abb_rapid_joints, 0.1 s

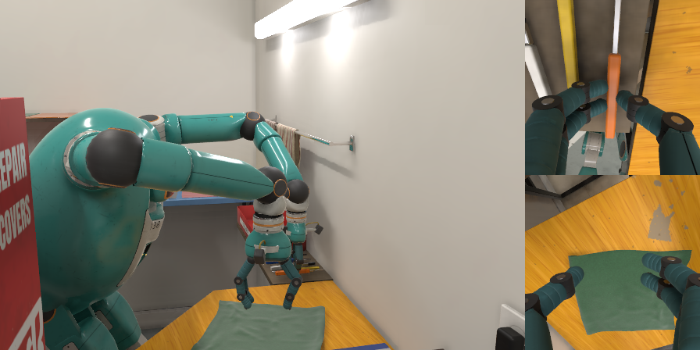R joints 88 93 -75 114 -86 75 51, 442 -359 849, -1 0 -100, -99 16 1, 61, tips 0 -39 145, 12 39 147, -12 38 147. L joints 112 46 -112 89 -81 54 -15, 520 128 730, -1 0 -100, 22 -98 0, 7, tips 0 12 145, 12 -12 146, -12 -12 146. Torso joints 414. Base. Camera 450 -1302 1276, -2 98 -18, 100 2 0
T_ROB_R: MoveAbsJ [88.4,93.2,-74.9,113.5,-85.8,74.8,50.9], vmax, fine, tool0;
T_ROB_R: g_MoveTo 60.8;
T_ROB_R: Set_thumb [0.0,-39.5,145.2];
T_ROB_R: Set_index [11.5,38.6,146.7];
T_ROB_R: Set_middle [-11.5,38.3,146.6];
T_ROB_L: MoveAbsJ [111.8,45.9,-112.1,89.0,-80.9,53.7,-14.8], vmax, fine, tool0;
T_ROB_L: g_MoveTo 7.3;
T_ROB_L: Set_thumb [0.0,12.2,144.9];
T_ROB_L: Set_index [11.5,-12.2,146.2];
T_ROB_L: Set_middle [-11.5,-12.2,146.4];
Set_torso [414.4];
Set_base [0.0,0.0,0.0];

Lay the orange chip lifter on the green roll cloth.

T_ROB_R: g_MoveTo 61.3;
T_ROB_R: Set_thumb [0.0,-39.6,145.6];
T_ROB_R: Set_index [11.5,38.8,146.9];
T_ROB_R: Set_middle [-11.5,37.8,147.2];
T_ROB_L: MoveAbsJ [112.5,46.3,-111.8,89.7,-80.6,54.3,-14.6], vmax, fine, tool0;
T_ROB_L: g_MoveTo 0.0;
T_ROB_L: Set_thumb [0.0,2.3,140.6];
T_ROB_L: Set_index [11.5,-4.7,143.6];
T_ROB_L: Set_middle [-11.5,-4.6,143.8];
Set_base [-0.1,0.1,0.0];
